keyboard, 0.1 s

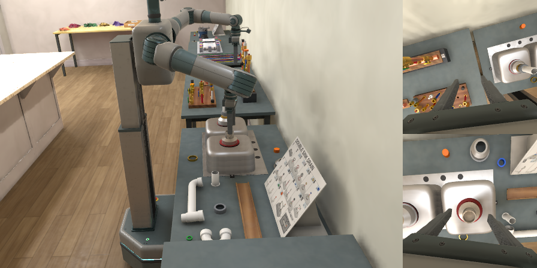R 128 770 1746, 0 100 0, -20 0 -98, 109. L 203 558 2351, 0 100 0, -10 0 -99, 67. Base. Camera 984, -2 42 91, 100 4 0

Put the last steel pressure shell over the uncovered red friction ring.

R> d22 f2 s5
